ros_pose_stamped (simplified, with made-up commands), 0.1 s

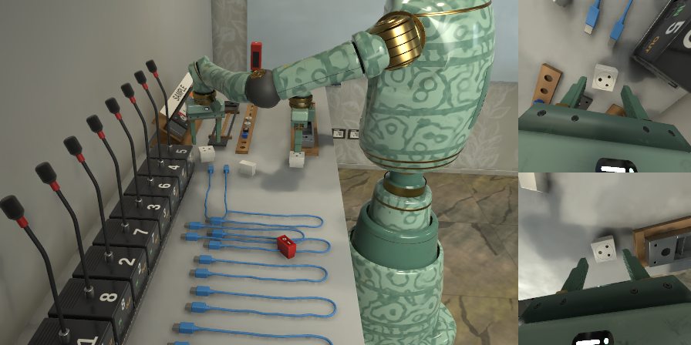R 317 97 871, 0 0 -100, 29 -96 0, 63. L 586 175 869, 0 0 -100, 80 60 0, 63. Base. Camera -71 1377 1474, 33 -82 -47, -93 -38 1
right_pose: {position: {x: 0.3173, y: 0.0974, z: 0.8711}, orientation: {x: -0.989, y: -0.146, z: 0.001, w: 0.001}}
right_gripper: {position: 0.0627}
left_pose: {position: {x: 0.5862, y: 0.1751, z: 0.8686}, orientation: {x: 0.448, y: 0.894, z: 0.001, w: 0.000}}
left_gripper: {position: 0.0630}
base: {forward: 0.0000, left: 0.0000, turn_left: 0.000}

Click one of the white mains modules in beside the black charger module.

right_pose: {position: {x: 0.3178, y: 0.0975, z: 0.8636}, orientation: {x: -0.989, y: -0.145, z: 0.000, w: 0.001}}
left_pose: {position: {x: 0.5866, y: 0.1752, z: 0.8630}, orientation: {x: 0.444, y: 0.896, z: 0.001, w: 0.000}}
base: {forward: 0.0000, left: -0.0001, turn_left: 0.000}
